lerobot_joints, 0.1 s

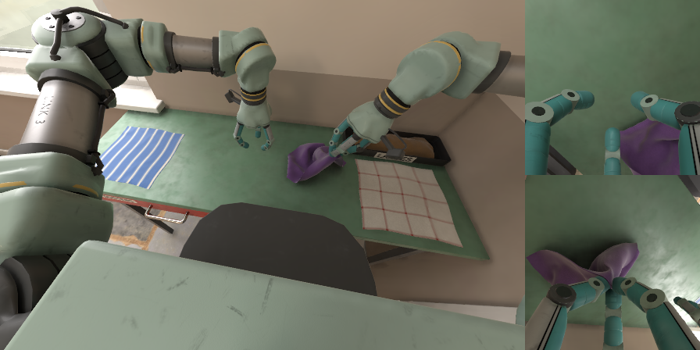R joints 110 45 -106 114 -91 76 131, 447 -131 880, 0 34 -94, -3 94 34, 0, tips 0 -10 148, 4 4 149, -6 5 148. L joints 103 28 -100 106 -113 100 46, 476 99 849, 3 0 -100, 100 0 3, 45, tips 0 31 146, 27 -15 147, -27 -15 147. Torso joints 220. Base. Head 10 56. Camera 96 12 1243, 55 10 -83, 17 -99 0
{"right_j1.pos": 110.2, "right_j2.pos": 44.7, "right_j3.pos": -106.4, "right_j4.pos": 114.2, "right_j5.pos": -90.6, "right_j6.pos": 75.9, "right_j7.pos": 130.9, "right_grip.pos": 0, "right_thumb_x.pos": 0.0, "right_thumb_y.pos": -10.0, "right_thumb_z.pos": 147.9, "right_index_x.pos": 3.6, "right_index_y.pos": 4.4, "right_index_z.pos": 148.7, "right_middle_x.pos": -5.6, "right_middle_y.pos": 4.5, "right_middle_z.pos": 148.1, "left_j1.pos": 102.7, "left_j2.pos": 27.7, "left_j3.pos": -99.8, "left_j4.pos": 105.7, "left_j5.pos": -113.1, "left_j6.pos": 100.0, "left_j7.pos": 45.7, "left_grip.pos": 32, "left_thumb_x.pos": 0.0, "left_thumb_y.pos": 30.6, "left_thumb_z.pos": 146.5, "left_index_x.pos": 26.7, "left_index_y.pos": -15.2, "left_index_z.pos": 146.8, "left_middle_x.pos": -26.8, "left_middle_y.pos": -15.2, "left_middle_z.pos": 146.6, "t1.pos": 219.8, "forward.pos": 0.0, "left.pos": 0.0, "turn_left.pos": 0.0, "pan.pos": 9.9, "tilt.pos": 55.9}

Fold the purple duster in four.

{"right_j1.pos": 111.0, "right_j2.pos": 44.4, "right_j3.pos": -105.5, "right_j4.pos": 113.3, "right_j5.pos": -89.3, "right_j6.pos": 76.9, "right_j7.pos": 130.1, "right_grip.pos": 35, "right_thumb_x.pos": 0.0, "right_thumb_y.pos": 23.6, "right_thumb_z.pos": 124.2, "right_index_x.pos": -33.8, "right_index_y.pos": -19.1, "right_index_z.pos": 108.1, "right_middle_x.pos": 30.8, "right_middle_y.pos": -17.7, "right_middle_z.pos": 110.6, "left_j1.pos": 102.0, "left_j2.pos": 30.0, "left_j3.pos": -98.5, "left_j4.pos": 106.2, "left_j5.pos": -112.3, "left_j6.pos": 98.6, "left_j7.pos": 44.9, "left_grip.pos": 40, "left_thumb_x.pos": 0.0, "left_thumb_y.pos": 37.6, "left_thumb_z.pos": 146.5, "left_index_x.pos": 32.7, "left_index_y.pos": -19.2, "left_index_z.pos": 146.8, "left_middle_x.pos": -32.8, "left_middle_y.pos": -19.2, "left_middle_z.pos": 146.6, "t1.pos": 219.8, "forward.pos": 0.2, "left.pos": -0.1, "turn_left.pos": 0.0, "pan.pos": 9.9, "tilt.pos": 55.9}
